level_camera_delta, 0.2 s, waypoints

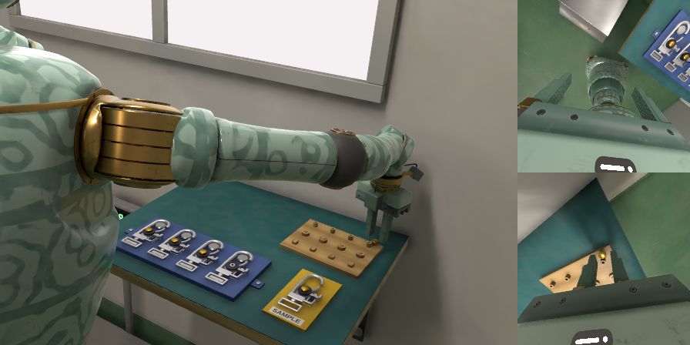R 300 586 967, 2 100 2, 65 0 -76, 25. L -416 430 900, 0 100 0, 98 0 -20, 110. Camera 629, 2 42 91, 100 -6 0

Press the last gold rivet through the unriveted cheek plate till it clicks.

R500500500500500500500 L500500500
